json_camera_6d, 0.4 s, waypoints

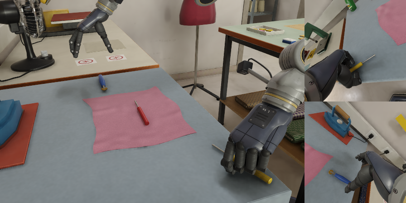R -200 -168 838, 4 89 45, -95 18 -27, 96, tips 15 -12 123, 21 106 124, 4 106 125, -13 107 122, -28 104 102. L 181 133 496, 4 89 45, 82 -29 49, 16, tips 17 -25 106, 17 -69 108, 6 -44 74, -10 -40 66, -21 -39 59. Camera 346, -4 -89 -45
{"right": {"position": [-0.200, -0.168, 0.838], "rotation": [0.321, 0.416, -0.851, -0.946, 0.178, -0.270], "gripper": 0.096, "thumb": [0.015, -0.012, 0.123], "index": [0.021, 0.106, 0.124], "middle": [0.004, 0.106, 0.125], "ring": [-0.013, 0.107, 0.122], "little": [-0.028, 0.104, 0.102]}, "left": {"position": [0.181, 0.133, 0.496], "rotation": [-0.570, -0.350, 0.744, 0.821, -0.290, 0.492], "gripper": 0.016, "thumb": [0.017, -0.025, 0.106], "index": [0.017, -0.069, 0.108], "middle": [0.006, -0.044, 0.074], "ring": [-0.010, -0.040, 0.066], "little": [-0.021, -0.039, 0.059]}}

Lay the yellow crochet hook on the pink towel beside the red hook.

{"right": {"position": [-0.200, -0.167, 0.838], "rotation": [0.321, 0.416, -0.851, -0.946, 0.179, -0.270], "gripper": 0.096, "thumb": [0.015, -0.012, 0.123], "index": [0.021, 0.106, 0.124], "middle": [0.004, 0.106, 0.125], "ring": [-0.013, 0.107, 0.122], "little": [-0.028, 0.104, 0.102]}, "left": {"position": [0.182, 0.134, 0.497], "rotation": [-0.570, -0.349, 0.744, 0.820, -0.291, 0.492], "gripper": 0.009, "thumb": [0.017, -0.030, 0.106], "index": [0.017, -0.064, 0.108], "middle": [0.006, -0.044, 0.074], "ring": [-0.010, -0.041, 0.066], "little": [-0.021, -0.039, 0.059]}}
